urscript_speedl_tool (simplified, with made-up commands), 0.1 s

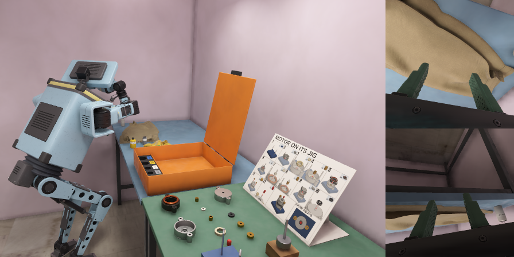R -605 606 1864, 43 72 54, -78 0 62, 44. L -473 478 2000, 23 97 11, -41 -1 91, 69. Base. Camera 642, 1 28 96, 100 -5 0

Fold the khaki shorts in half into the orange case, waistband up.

right: speedl(in_tool([0.000, 0.000, 0.000, 0.00, 0.00, 0.00]), a=5)
right: rq_move(152)
left: speedl(in_tool([0.000, 0.000, 0.000, 0.00, 0.00, 0.00]), a=5)
left: rq_move(95)
set_base([0.040, 0.052, 0.39])
